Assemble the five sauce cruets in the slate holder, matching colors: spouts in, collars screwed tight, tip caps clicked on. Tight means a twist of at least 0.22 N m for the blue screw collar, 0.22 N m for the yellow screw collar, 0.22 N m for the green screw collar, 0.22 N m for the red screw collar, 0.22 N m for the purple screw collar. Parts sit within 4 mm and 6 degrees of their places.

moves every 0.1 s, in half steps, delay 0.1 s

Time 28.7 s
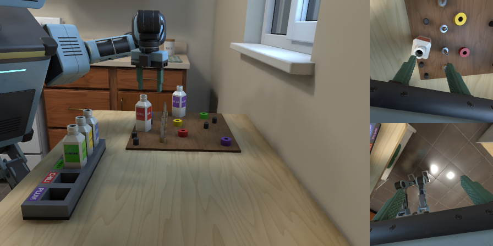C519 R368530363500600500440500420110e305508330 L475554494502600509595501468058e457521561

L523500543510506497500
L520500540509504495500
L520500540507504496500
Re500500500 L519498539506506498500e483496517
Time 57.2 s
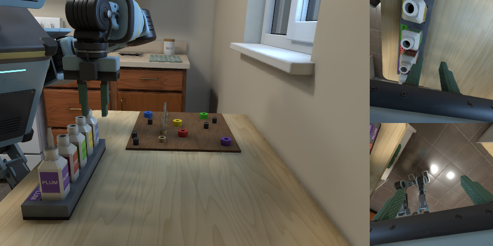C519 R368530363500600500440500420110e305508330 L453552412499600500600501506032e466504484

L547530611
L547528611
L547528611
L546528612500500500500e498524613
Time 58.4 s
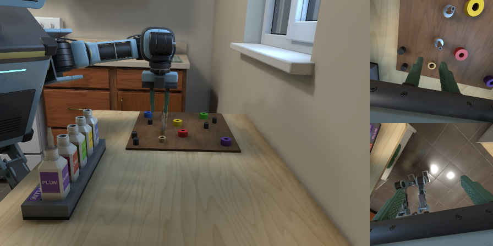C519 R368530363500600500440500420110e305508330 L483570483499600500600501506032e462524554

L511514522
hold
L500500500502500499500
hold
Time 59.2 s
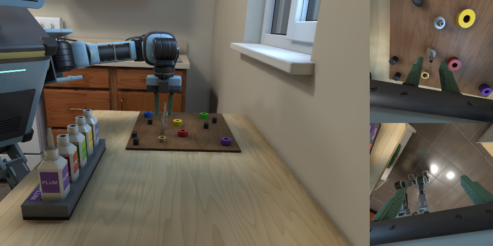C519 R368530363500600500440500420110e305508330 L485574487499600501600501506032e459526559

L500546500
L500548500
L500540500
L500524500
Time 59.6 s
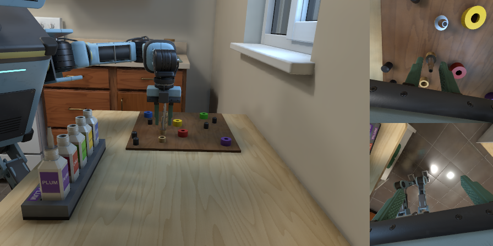C519 R368530363500600500440500420110e305508330 L485584487499600501600501506032e459527559

hold
hold
L498500501500500500468
hold
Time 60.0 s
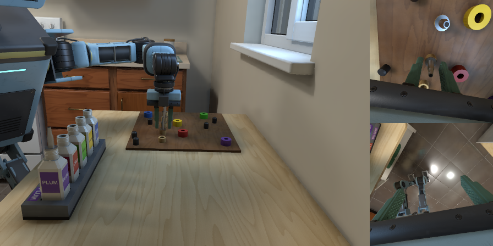C519 R368530363500600500440500420110e305508330 L485586487499600501600501506032e459528559

L500500500
hold
hold
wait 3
L497478497
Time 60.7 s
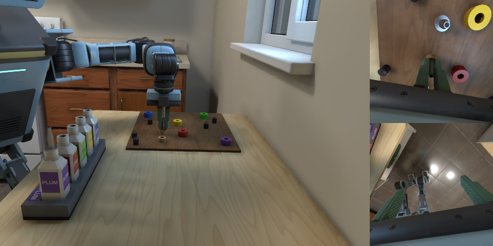C519 R368530363500600500440500420110e305508330 L485586487499600501600501506010e459528559

L494458489
L480446460
L464446428
L454454406e538466427
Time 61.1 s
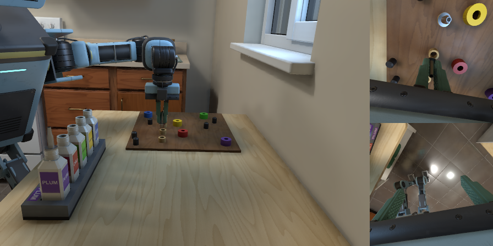C519 R368530363500600500440500420110e305508330 L483578483499600501600501506010e461526556

L449462397e540464413
L448464395e535462407
L446466397498500501500e528464405
L447466398e521468400
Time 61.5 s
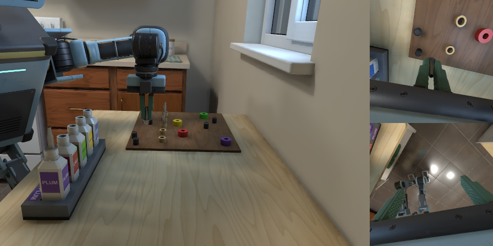C519 R368530363500600500440500420110e305508330 L473569462500600501600500506010e469518538

L448464395e514468395
L448464395e506466394
L446466397e498468393
L447466398e489470392
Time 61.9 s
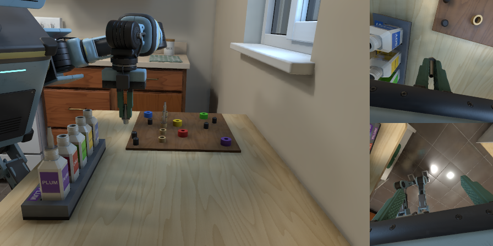C519 R368530363500600500440500420110e305508330 L463563442499600501600500506010e472511515

L447466398e482474393
L448464395e472474391
L446466397e465476394
L449470400e459482399
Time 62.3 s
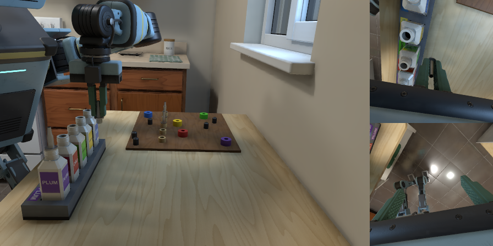C519 R368530363500600500440500420110e305508330 L449554417499600501600501506010e468505491

L452478407e455486408
L464498431
L478514458
L493516482
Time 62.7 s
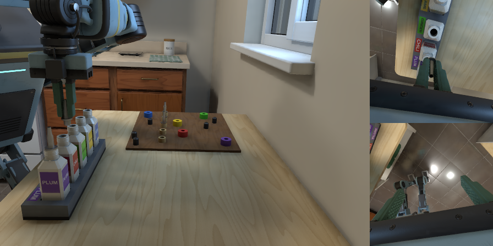C519 R368530363500600500440500420110e305508330 L439550398499600501600500506010e459502471

hold
hold
hold
L501508502
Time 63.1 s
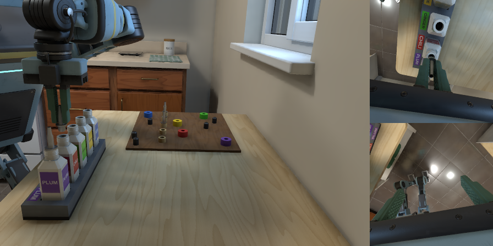C519 R368530363500600500440500420110e305508330 L438552396500600501600500506010e458503469

L501516502
L500520500
L500520500
L500520500
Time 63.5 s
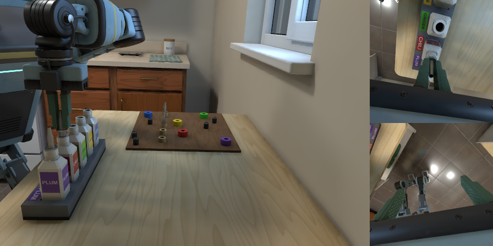C519 R368530363500600500440500420110e305508330 L438555396499600501600501506010e459504469

L500518500
L500510500
L500504500
hold
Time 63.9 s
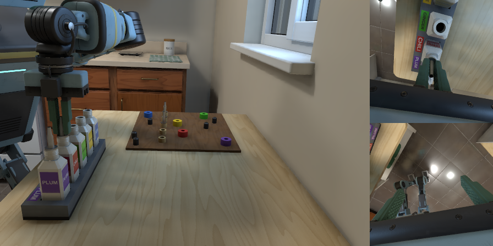C519 R368530363500600500440500420110e305508330 L438558396500600501600500506010e459506469

hold
L500502500500500500514
hold
hold
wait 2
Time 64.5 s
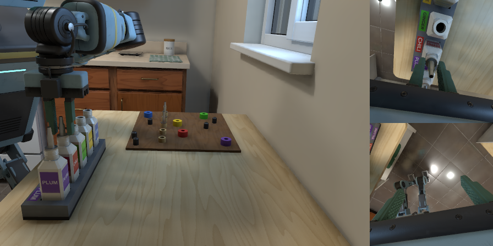C519 R368530363500600500440500420110e305508330 L438558396500600501600500506024e460506469

hold
L500478500
L502454506
L513444531e505470532
L528452562e521472563
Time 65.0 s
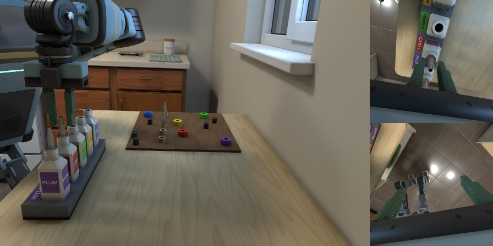C519 R368530363500600500440500420110e305508330 L439552397500600501600500506024e459504470

L538480590e536490587
L545510605501500502508e542508605
L547526611501500502500e540520612
L546528612e533526615
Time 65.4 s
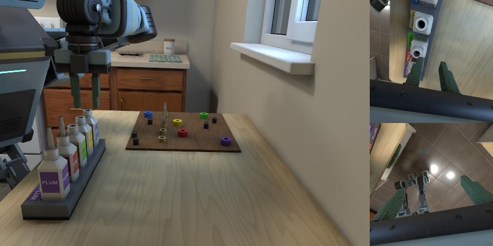C519 R368530363500600500440500420110e305509330 L447549417499600500600501506032e466502488

L546528612e523526619
L549528613e513528619
L547528611e503530617
L547528611e494534619
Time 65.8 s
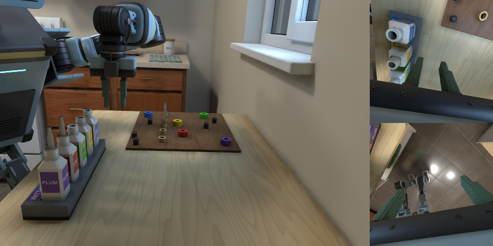C519 R368530363500600500440500420110e305509330 L456555438499600500600501506032e471507514

L547526611e485536611
L546526612e475536611
L546528612
L547526611
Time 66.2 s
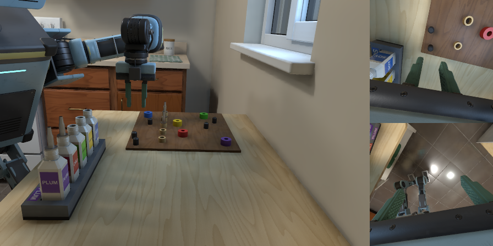C519 R368530363500600500440500420110e305509330 L468561466499600500600501506032e468515539

L549526613
L547528611
L546528610
L543528602
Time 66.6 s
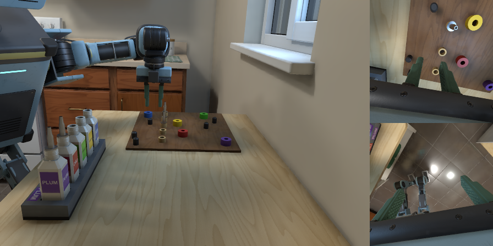C519 R368530363500600500440500420110e305509330 L477567487499600500600501506032e458525560

L531528578502500499500
L521524550
L511514522
hold
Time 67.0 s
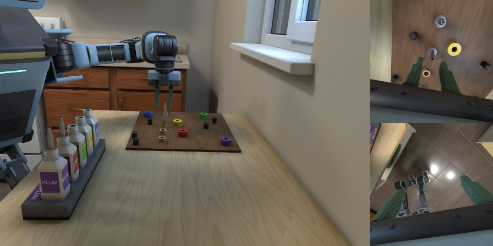C519 R368530363500600500440500420110e305509330 L484572504499600500600501506032e449530571

hold
hold
L500508500
L500520500
L500538500
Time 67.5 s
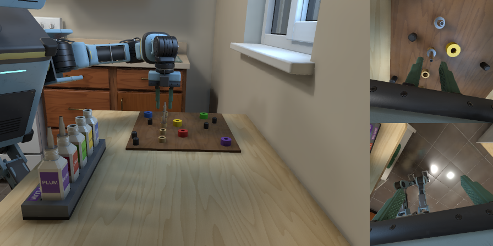C519 R368530363500600500440500420110e305509330 L485574505499600501600501506032e448530571

L500548500
L500548500
L500540500
L500522500
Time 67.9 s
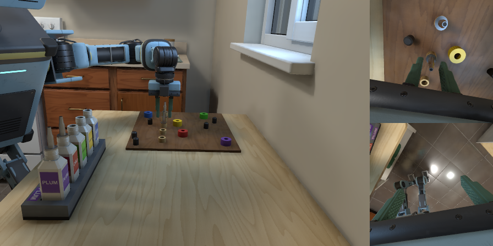C519 R368530363500600500440500420110e305509330 L485583505499600501600501506032e448531572

L500506500
L500500500
L500500500500500500468
hold
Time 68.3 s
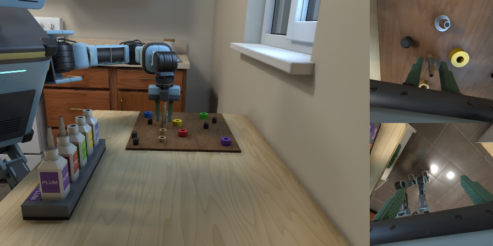C519 R368530363500600500440500420110e305509330 L485586505499600501600501506032e448532572

hold
hold
hold
hold
L497478497
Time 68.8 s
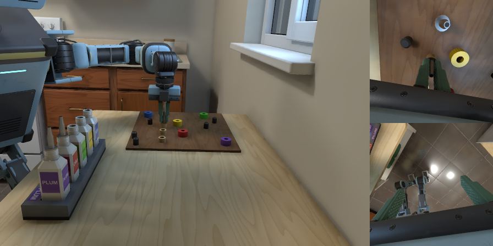C519 R368530363500600500440500420110e305509330 L485586505499600501600501506010e448532572

L494458489
L480448460
L465446426e541474459
Re496494501 L454454403e553464441
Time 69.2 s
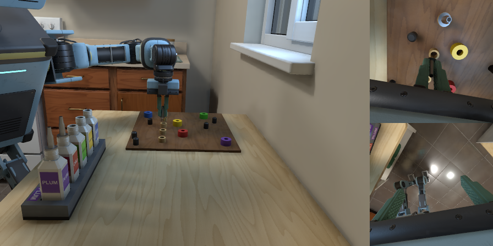C519 R368530363500600500440500420110e305509330 L482578501499600500600501506010e450530570

L448462395e555464429
L446466397e553466420
L446464394e550460412
L446464394
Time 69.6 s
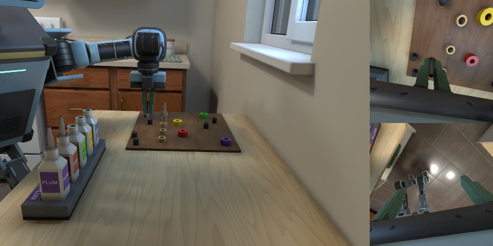C519 R368530363500600500440500420110e305508330 L472569480500600501600500506010e462523555

L446466394498500501500
L448468395
L448466395e520458393
L446464397e509454389
